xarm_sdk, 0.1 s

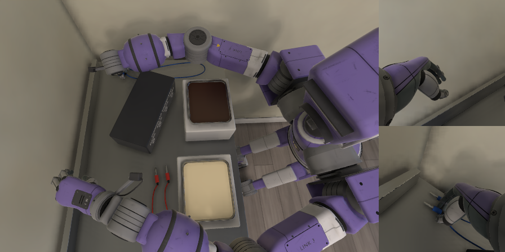R 629 -498 15, 5 -1 -100, -17 -99 0, 20, tips 15 29 125, 23 65 126, 6 64 125, -10 40 66. L 763 -41 194, 36 -48 -80, -78 30 -54, 24, tips 15 -27 125, 24 -66 125, 6 -66 125, -10 -40 67. Base. Camera 503 101 749, -12 -36 -93, -97 25 3
right.set_servo_cartesian([628.7, -498.1, 15.2, -179.9, -2.8, -9.7])
right.set_gripper_position(179)
right.move_thumb(15.0, 29.0, 124.5)
right.move_index(23.3, 64.5, 125.8)
right.move_middle(6.0, 63.9, 125.4)
right.move_ring(-10.0, 40.3, 66.1)
left.set_servo_cartesian([763.0, -40.8, 194.3, -145.9, -15.7, -121.6])
left.set_gripper_position(211)
left.move_thumb(14.8, -27.3, 124.6)
left.move_index(23.5, -66.2, 125.0)
left.move_middle(6.0, -66.2, 125.2)
left.move_ring(-10.0, -40.1, 66.6)
base.move(0.0, 0.0, 0.0)

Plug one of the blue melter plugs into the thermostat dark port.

right.set_servo_cartesian([628.8, -498.2, 14.7, -179.9, -2.8, -9.7])
right.set_gripper_position(126)
right.move_thumb(15.0, 34.0, 124.5)
right.move_index(23.3, 59.5, 125.8)
right.move_middle(6.0, 59.9, 125.4)
right.move_ring(-10.0, 40.3, 65.7)
left.set_servo_cartesian([763.1, -40.9, 194.3, -145.9, -15.7, -121.6])
left.move_thumb(14.7, -27.1, 124.6)
left.move_index(23.4, -66.1, 125.5)
left.move_middle(6.0, -65.9, 125.4)
left.move_ring(-10.1, -39.7, 66.4)
base.move(-0.2, 0.1, 0.0)
